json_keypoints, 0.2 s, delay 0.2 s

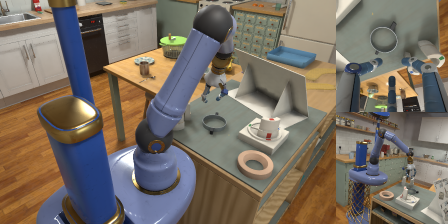R 500 116 173, 14 24 -96, -51 85 14, 50, tips 0 -33 146, 29 16 147, -28 16 146. Base. Camera -309 -431 716, 59 60 -55, 71 -71 -1
{"arm": {"points": [483.3, 86.4, 288.2, 518.0, 85.8, 168.1, 482.4, 145.2, 177.9], "thumb": [0.0, -32.9, 146.5], "index": [29.1, 16.3, 146.6], "middle": [-28.3, 16.4, 146.4]}, "base": [0.0, 0.0, 0.000]}

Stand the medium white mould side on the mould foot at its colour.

{"arm": {"points": [480.1, 188.4, 273.8, 508.4, 199.8, 152.6, 462.8, 251.2, 167.1], "index": [29.0, 16.1, 146.6], "middle": [-28.2, 16.3, 146.4]}, "base": [0.0, -0.1, 0.000]}
